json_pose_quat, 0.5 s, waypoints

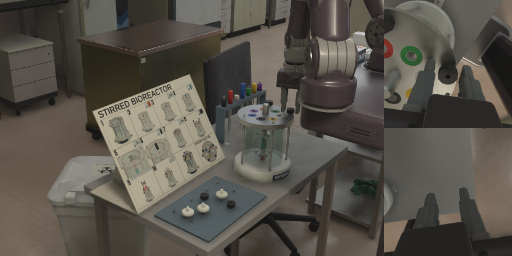R 413 -316 233, 0 0 -100, -1 -100 0, 30. L 289 -68 223, 1 0 -100, -95 -32 0, 34. Base. Camera -407 1241 782, 59 -70 -40, -76 -65 0
{"right": {"position": [0.413, -0.316, 0.233], "rotation": [0.001, -1.000, 0.003, -0.001], "gripper": 0.030}, "left": {"position": [0.289, -0.068, 0.223], "rotation": [0.000, -0.813, 0.582, -0.004], "gripper": 0.034}, "base": [0.000, 0.000, 0.000]}

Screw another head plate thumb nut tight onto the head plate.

{"right": {"position": [0.414, -0.316, 0.233]}, "left": {"position": [0.290, -0.068, 0.224], "rotation": [-0.001, -0.999, 0.054, -0.001]}}
